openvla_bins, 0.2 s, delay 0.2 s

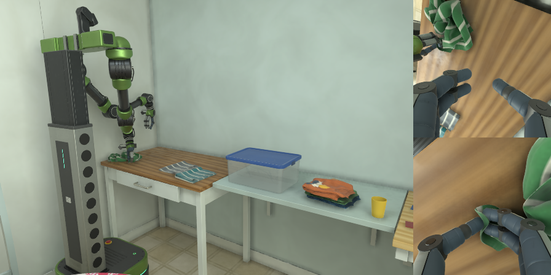R -563 179 2243, 1 97 24, -42 -21 88, 0, tips 0 -6 139, 12 9 143, -12 8 142. L -467 -86 2440, -8 99 -7, 35 9 93, 29, tips 0 23 145, 12 -23 147, -12 -22 146. Base. Camera 1400, -2 -98 -20

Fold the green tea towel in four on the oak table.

127 128 129 129 128 129 0 128 128 128 128 127 128 128 127 128 128 128 128 128 128 128 59 128 128 128 128 128 128 128 128 128 128 128 128
